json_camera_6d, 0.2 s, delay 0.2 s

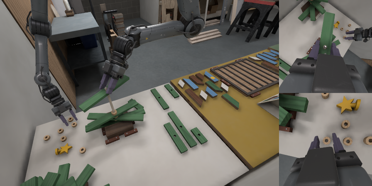R -420 174 777, 44 87 23, -75 49 -43, 46. L -155 -18 583, -40 90 15, -76 -42 49, 39. Base. Camera 696, -6 -71 -70
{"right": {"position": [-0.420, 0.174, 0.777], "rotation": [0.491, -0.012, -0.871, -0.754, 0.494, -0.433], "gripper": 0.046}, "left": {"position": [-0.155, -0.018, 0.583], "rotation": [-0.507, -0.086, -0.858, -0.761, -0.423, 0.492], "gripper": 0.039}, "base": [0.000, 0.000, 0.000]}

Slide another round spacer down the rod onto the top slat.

{"right": {"position": [-0.419, 0.188, 0.792], "rotation": [0.434, -0.121, -0.893, -0.754, 0.493, -0.433], "gripper": 0.046}, "left": {"position": [-0.152, 0.021, 0.622], "rotation": [-0.645, -0.196, -0.738, -0.539, -0.568, 0.622], "gripper": 0.030}, "base": [0.000, 0.000, 0.000]}
